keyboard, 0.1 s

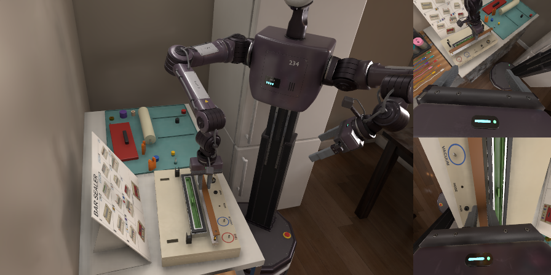R 43 824 876, 0 100 0, -98 0 -19, 21. L 366 542 763, -59 74 33, 48 0 87, 110. Base. Camera 1830, 4 57 82, 100 -6 0

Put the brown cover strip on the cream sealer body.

R> f4 x8
